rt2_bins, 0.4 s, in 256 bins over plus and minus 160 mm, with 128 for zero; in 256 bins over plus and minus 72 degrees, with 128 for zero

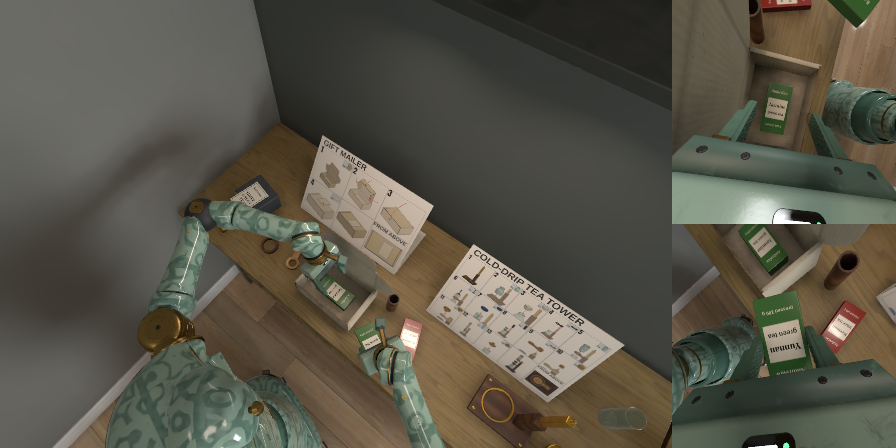R 486 -47 160, 8 41 -91, 98 -20 0, 57. L 507 171 161, 9 -38 -92, -97 -24 0, 73. Base. Camera 317 -161 1280, 24 38 -89, 81 -59 -3

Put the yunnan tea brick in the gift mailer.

0 128 128 128 128 128 128 145 128 128 128 128 128 128 85 123 127 137
